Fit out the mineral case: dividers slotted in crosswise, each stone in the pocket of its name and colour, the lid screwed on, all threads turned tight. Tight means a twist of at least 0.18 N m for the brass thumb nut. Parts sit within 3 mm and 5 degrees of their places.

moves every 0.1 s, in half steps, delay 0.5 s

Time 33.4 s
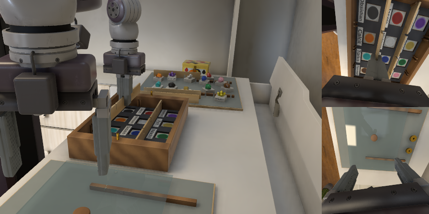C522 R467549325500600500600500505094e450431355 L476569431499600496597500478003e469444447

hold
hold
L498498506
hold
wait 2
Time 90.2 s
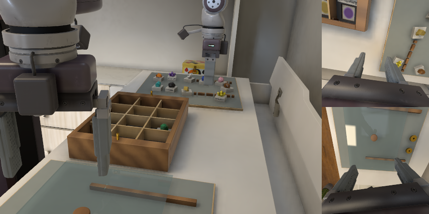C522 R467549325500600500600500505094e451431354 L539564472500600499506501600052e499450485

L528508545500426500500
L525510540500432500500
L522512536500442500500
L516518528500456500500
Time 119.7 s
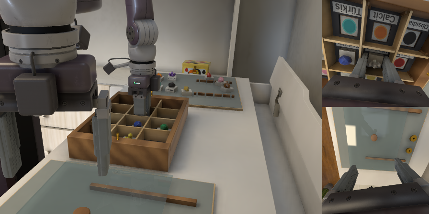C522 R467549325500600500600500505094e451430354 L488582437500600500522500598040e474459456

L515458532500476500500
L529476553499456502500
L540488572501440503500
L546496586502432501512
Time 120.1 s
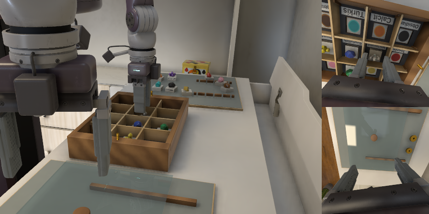C522 R467549325500600500600500505094e451431354 L488570437501600499522500598040e472448458

L548500593500426500500
Re501500498 L547500595500422500500e532500563
L550498594503422499500
L551498596503422499500
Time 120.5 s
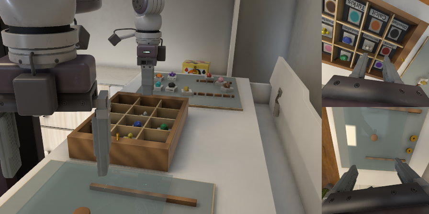C522 R467549325500600500600500505094e451431354 L494564448500600499492501600040e476442466

L551500596503422499500
L553500597502422501500
L552500594502424501500
L551500596503422499500
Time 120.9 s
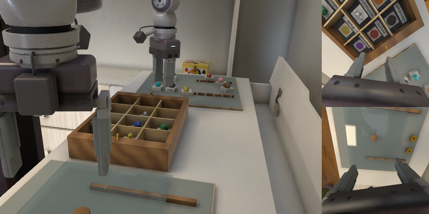C522 R467549326500600500600500505094e451430354 L505564468500600499439501579052e484441480

L551500596503422499500
L553500597503422499500
L551500596503422499500
L552500594503422499500
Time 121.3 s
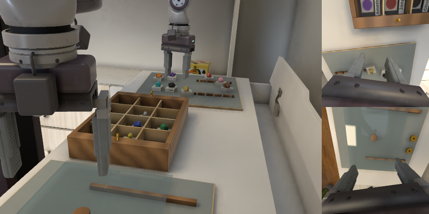C522 R467549325500600500600500505094e451431354 L516564488499600499405500532052e491442494

L552500594502424501500
L553500597500422500500
L553502597501422498500
L552504592503424499500
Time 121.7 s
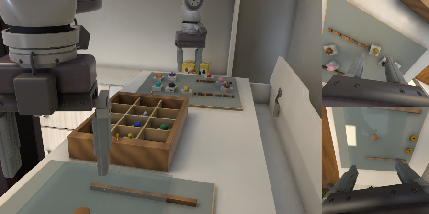C522 R467549325500600500600500505094e451431354 L527564509500600499404500473052e496445508

L549506589502426501500
L545508584502432501500
L540512572503442499500
L532518557503454499500
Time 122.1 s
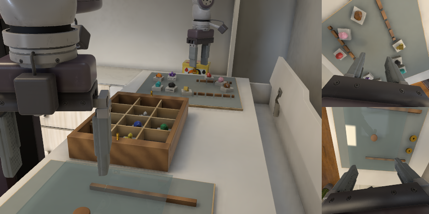C522 R468549326500600500600500505094e451430354 L539565530500600498435499424052e500451521

L522524543503466499500
L512528527503478499500
L505526512501490498500
L501518503
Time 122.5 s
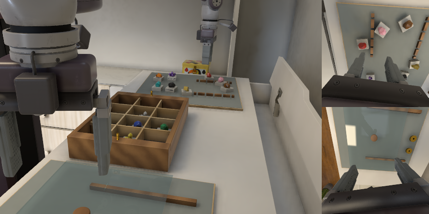C522 R468549326500600500600500505094e451430354 L549567547499600499480499402052e503460530

L500508500
L500502500
hold
L498500499
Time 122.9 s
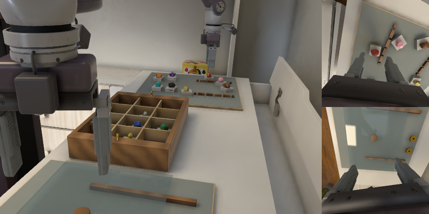C522 R468549326500600500600500505094e451430354 L552572554500600499497499400052e504469534

hold
hold
hold
hold
L498498499
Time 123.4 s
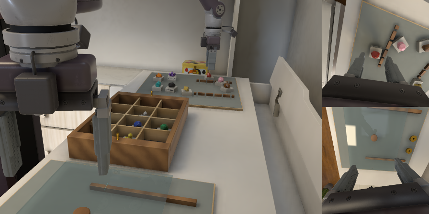C522 R468549326500600500600500505094e451430354 L552574554500600499497499400052e504470533

hold
L498498499
hold
L498498499
L498500499
L497508501
L497520501
L497534501502500501500
L497542501
L499534502
L499522502501500498460
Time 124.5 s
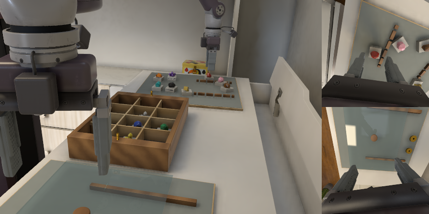C522 R467549326500600500600500505094e451430354 L552575553500600499497499400052e504471533

L498508499501500498460
L498500499500500500460
L498498499500500500490
L498496499500500500490
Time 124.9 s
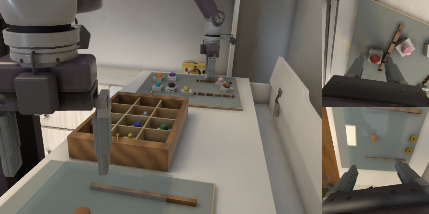C522 R468549326500600500600500505094e451430354 L552583554499600500497500400052e505479533

L499484502500500500490
L499468502
L496448499
L497434497500502500500
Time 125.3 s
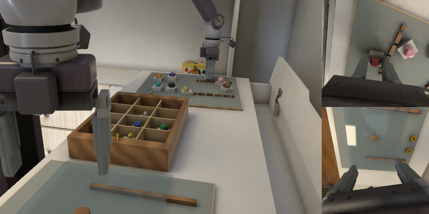C522 R467549326500600500600500505094e451430354 L552584554500600500497500400035e505480533

Re502500501 L490436486500514500500e490442491
L480446471499528502500
L468462450499548502500
L458478434497564501500
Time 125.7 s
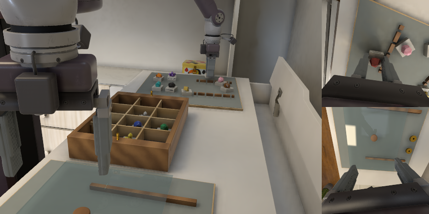C522 R468549326500600500600500505094e451430354 L552578554500600500497500400035e505474533

L452490426498572499500
L450496421500576500500
L450498421499576502500
L450498421499576502500
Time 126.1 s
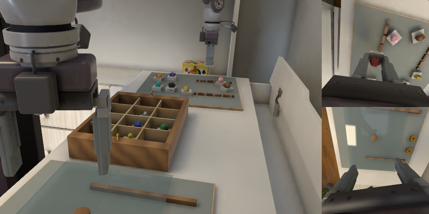C522 R468549326500600500600500505094e451430354 L548567547500600501476501403035e502460529

L450498421497578501500
L448500420497578501500
L450500421499578502500
L450500421499578502500
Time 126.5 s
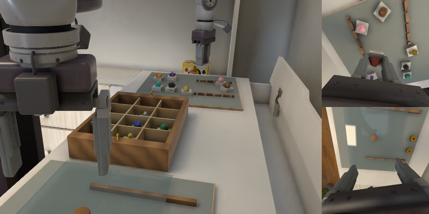C522 R467549326500600500600500505094e451430354 L538565530500600501428501430035e499451520

L450498421497576501500
L450498421498576499500
L452500422498576499500
L450500421499578502500
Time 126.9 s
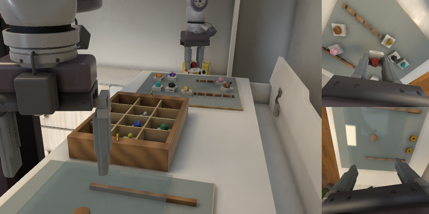C522 R467549326500600500600500505094e451430354 L528565513500600501402500482035e496446510

L449500423499578502500
L451498423497576501500e473498445
L452500422497576501500e472498445
L452500422497578501500e472500443
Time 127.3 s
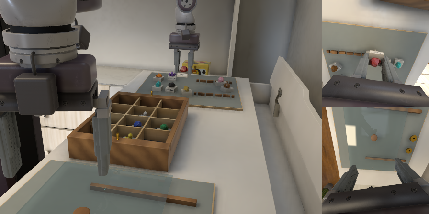C522 R467549325500600500600500505094e451430354 L517565495501600501408501539035e492443498

L451498423499576502500e472500443
L454500427499572502500e471500447
L460502435497564501500e475504454
L466506443497556501500e477508459
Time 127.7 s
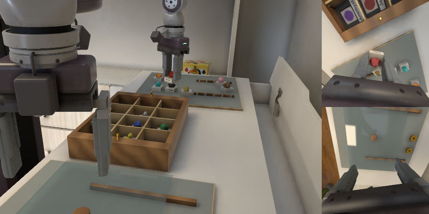C522 R467549325500600500600500505094e451431354 L507565478501600501444500583035e486442485

Re500502500 L472512455498544499500e481514467
L477516467498532499500
L485518481497520501500
L494516492497510501500
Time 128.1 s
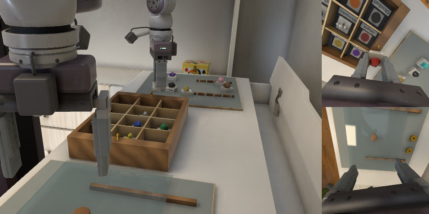C522 R467549325500600500600500505094e451431354 L497566462500600501495499600035e480442474

L498510499
L497506501
hold
L499498502
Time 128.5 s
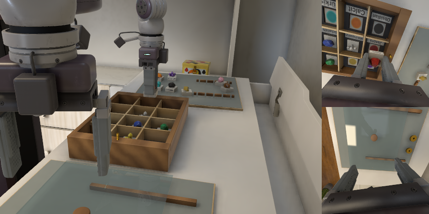C522 R467549325500600500600500505094e451431354 L492569454500600500521500598035e477445468

hold
hold
hold
hold
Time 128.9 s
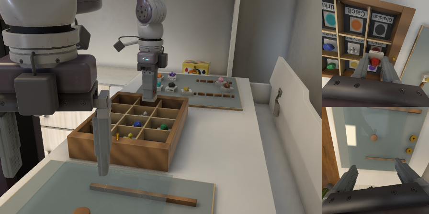C522 R467549325500600500600500505094e451431354 L492571454500600500522500598035e478447467

hold
L499500504
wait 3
L499508502501500498500
L501520503
L501528503
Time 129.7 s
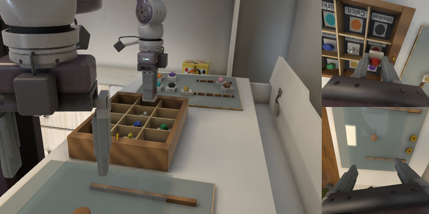C522 R467549325500600500600500505094e451431354 L492571454500600500522500598035e478447467

L501530503
L499528504
L497522501
L497516501
L499512502
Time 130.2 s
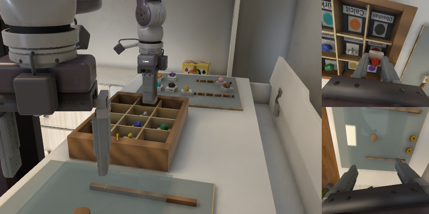C522 R467549325500600500600500505094e451431354 L493574454500600500522500598035e479451466

L499508502
L499506502
hold
hold
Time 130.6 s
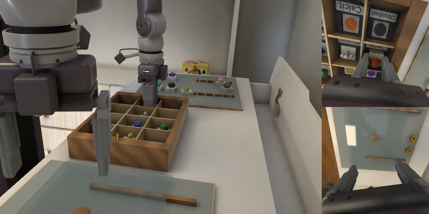C522 R467549325500600500600500505094e451431354 L493580454500600500522500598035e480456465

L499498502
hold
hold
hold
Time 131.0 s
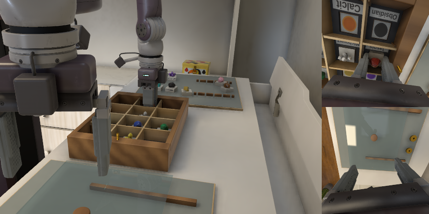C522 R467549325500600500600500505094e451431354 L493582454500600500522500598035e480457465

L497498501500500500510
L497498501500500500505
hold
L499500502
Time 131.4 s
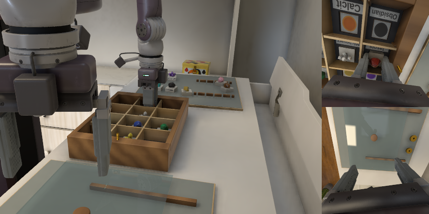C522 R468549325500600500600500505094e451431354 L493582454501600500522500598035e480457465

L499490502
L499466502
L499444502
L499430504
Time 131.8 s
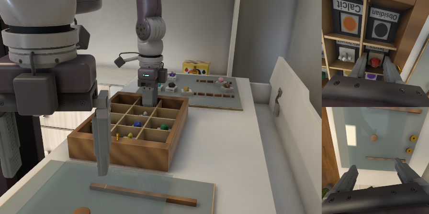C522 R467549325500600500600500505094e451431354 L493582454501600500522500598040e480457465

L503434509500494500500
L517454524500480500500
L533474542501464503500
L548488560501448503500
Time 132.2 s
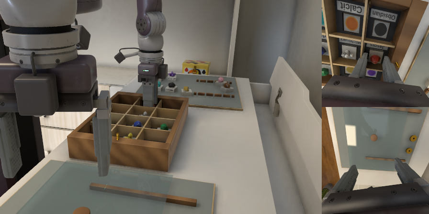C522 R468549325500600500600500505094e451431354 L493575454501600500522500598040e479451466

L557494571500436500512
L563498579500428500500
L566498582501426498500
L568498583503424499500
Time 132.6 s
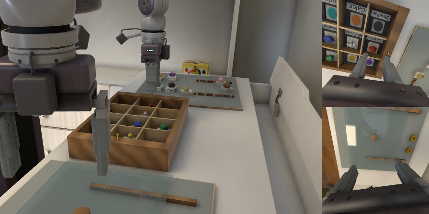C522 R467549325500600500600500505094e451431354 L497565459500600500508500600040e479441472

L567500585503424499500
L567500585501424498500
L567500585501424498500
L568498583502424501500
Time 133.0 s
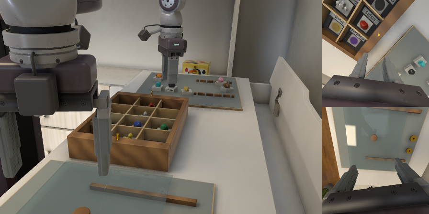C522 R468549325500600500600500505094e451431354 L510564475500600499457501590040e488441484

L568498583502424501500
L567500585503426499500
L569500585503424499500
L568502583501424498500
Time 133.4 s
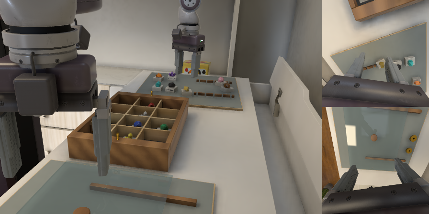C522 R467549325500600500600500505094e451431354 L525564493500600499415500553052e495444497

L568504583501426498500
L563506579503430499500
L559508571503436499500
L551512563501444498500
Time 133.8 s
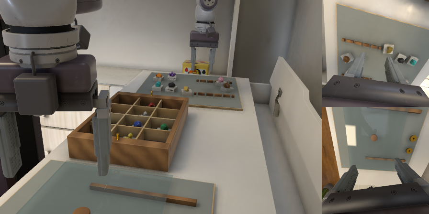C522 R467549325500600500600500505094e451431354 L540564511499600500400499498052e501449508

L540516551501454498500
L530522537503464499500
L519526525503476499500
L509526511
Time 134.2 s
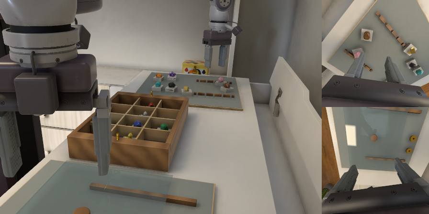C522 R468549326500600500600500505094e451431354 L554565527499600500415499448052e506459518

L501520503501498498500
L500510500
hold
L497500501
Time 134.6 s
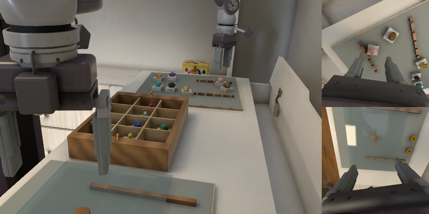C522 R468549326500600500600500505094e451431354 L561570536499600500432500426052e509469523

hold
hold
hold
hold
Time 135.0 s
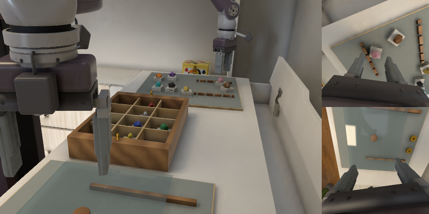C522 R467549326500600500600500505094e451431354 L562573536500600500433500426052e509472523

hold
L498498499
hold
L498498499
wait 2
L498510499
L497522501
L497536501
L499542502
L499536502
L499522502501500498460
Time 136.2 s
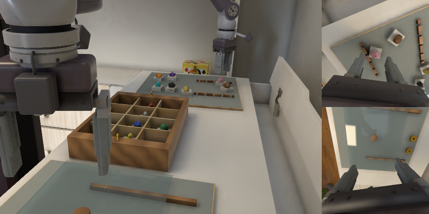C522 R467549326500600500600500505094e451431354 L562574536500600500433500426052e509473523

L498508499501500498460
L498500499500500500460
L497498501500500500490
L499496502500500500490
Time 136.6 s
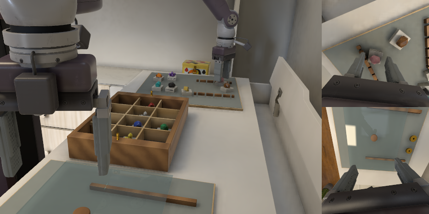C522 R468549326500600500600500505094e451431354 L562582536500600500433500426052e509482523

L497484501500500500490
L498468499
L498448499
L495436496
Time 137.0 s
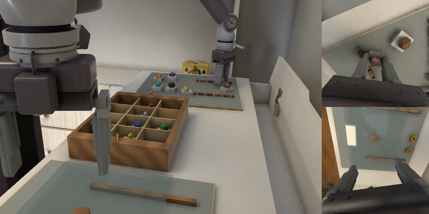C522 R467549326500600500600500505094e451431354 L562584536500600500433500426035e509483523

Re502504501 L489434482500510500500e493438489
L479444462499522502500
L466462435499538502500
L455480410499550502500
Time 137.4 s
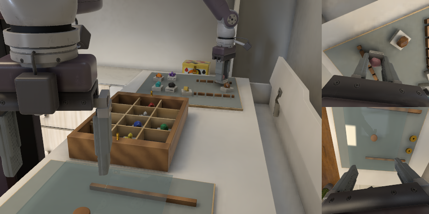C522 R468549326500600500600500505094e451431354 L562578536501600501433501426035e509476523

L449492398499556502500
L446496394497560501500
L444498392497562501500
L446500392499562502500
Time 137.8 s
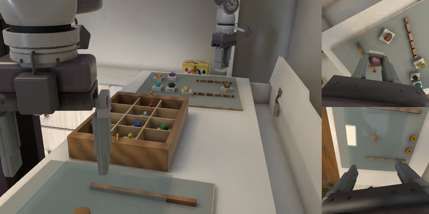C522 R467549326500600500600500505094e451431354 L558566528501600501422501438035e507462518

L446500392499562502500
L446498392497560501500
L446498392497562501500
L447500391498562499500
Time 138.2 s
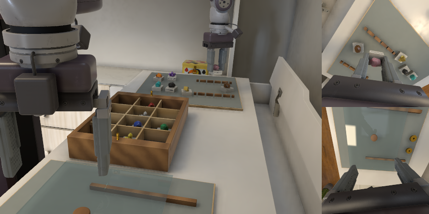C522 R467549325500600500600500505094e451431354 L547565505501600501403501477035e503453504

L446500392498560499500
L446500392499562502500
L448500393499562502500
Re501500498 L448500393497562501500e463510438
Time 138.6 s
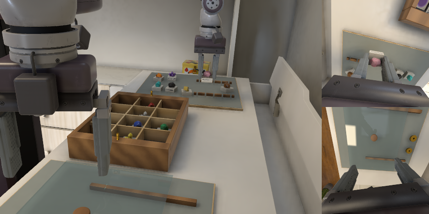C522 R467549325500600500600500505094e451431354 L536565481500600501403500523035e498449489

L448498393497560501500
L446498392497560501500
L447500391497562501500
L446500392497562501500
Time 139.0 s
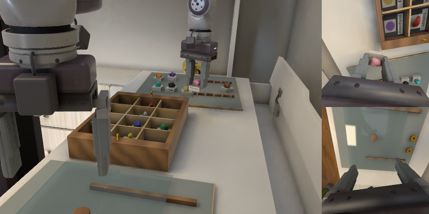C522 R467549325500600500600500505094e451431354 L524565457501600501423500564035e492449474

L449500396497560501500
L451500398499556502500
L455500410500552500500
L462504423498544499500
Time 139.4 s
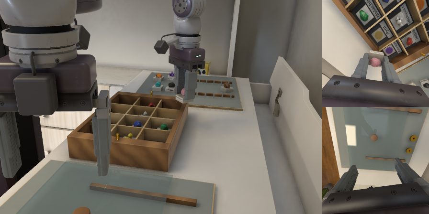C522 R467549325500600500600500505094e451430354 L513565433501600501460500592035e483451460

L469510440497534501500
L478516457497526501500
L487518475497516501500
L493518489
